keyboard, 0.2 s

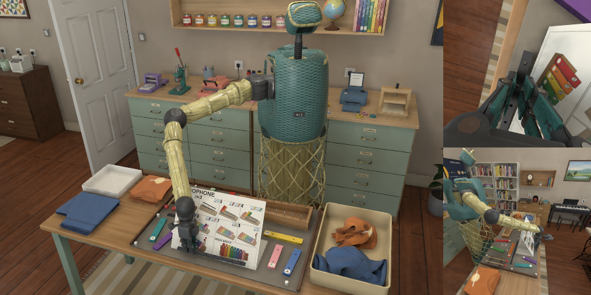R -202 1200 1264, 0 100 -1, 35 1 94, 15. Base. Camera 1266, -2 48 88, 100 5 0

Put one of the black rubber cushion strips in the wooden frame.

> d15 r44 w8 x15
